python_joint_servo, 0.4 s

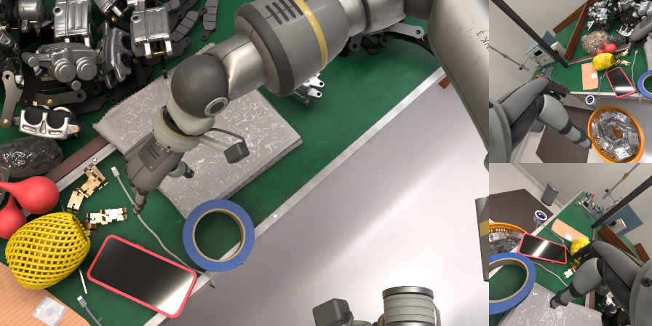R joints 90 76 -70 111 86 -50 -8, 620 -291 122, 0 0 -100, 76 65 0, 54, tips 13 -7 104, 13 84 105, 5 37 63, -8 34 56, -18 32 50. L joints 137 19 -87 130 75 -98 109, 509 -34 281, 0 0 -100, -100 0 0, 81, tips 13 10 103, 18 -89 104, 3 -90 105, -11 -90 102, -24 -88 86. Torso joints 151. Camera 483 -43 849, 3 -38 -93, -100 -6 -1
right.servo_j([1.569, 1.329, -1.216, 1.945, 1.510, -0.867, -0.138])
right.gripper.move(0.054)
right.move_thumb(0.013, -0.007, 0.104)
right.move_index(0.013, 0.084, 0.105)
right.move_middle(0.005, 0.037, 0.063)
right.move_ring(-0.008, 0.034, 0.056)
right.move_little(-0.018, 0.032, 0.050)
left.servo_j([2.391, 0.336, -1.524, 2.262, 1.315, -1.711, 1.903])
left.gripper.move(0.081)
left.move_thumb(0.013, 0.010, 0.103)
left.move_index(0.018, -0.089, 0.104)
left.move_middle(0.003, -0.090, 0.105)
left.move_ring(-0.011, -0.090, 0.102)
left.move_little(-0.024, -0.088, 0.086)
torso.move(0.151)

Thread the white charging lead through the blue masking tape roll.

right.servo_j([1.523, 1.246, -1.235, 1.867, 1.449, -0.818, -0.138])
right.gripper.move(0.031)
right.move_thumb(0.013, 0.011, 0.090)
right.move_index(0.013, 0.068, 0.091)
right.move_middle(0.005, 0.036, 0.063)
left.servo_j([2.392, 0.335, -1.523, 2.261, 1.315, -1.711, 1.903])
